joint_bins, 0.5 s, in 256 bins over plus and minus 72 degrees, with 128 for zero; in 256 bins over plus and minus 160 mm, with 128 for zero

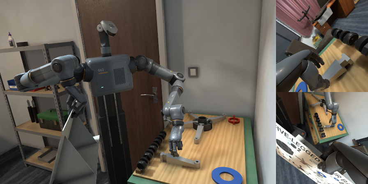R joints 53 81 -33 118 102 -99 -27, 481 -292 1234, -11 -49 -87, 18 85 -50, 0, tips 17 40 123, 24 53 124, 6 53 124, -14 43 56. L joints 23 60 -53 107 43 -37 2, 546 202 911, 13 11 -99, -66 75 0, 48, tips 17 -14 124, 26 -79 125, 6 -79 125, -13 -40 67. Torso joints 805. Base. Camera 1372 -295 1545, -90 33 -28, 37 92 -10

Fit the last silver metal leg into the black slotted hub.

128 128 128 128 128 128 128 0 128 128 128 128 128 128 128 128 128 128 128 128 125 119 125 116 121 136 126 129 128 128 128 128 128 128 128 128 128 128 128 128 128 128 128 128
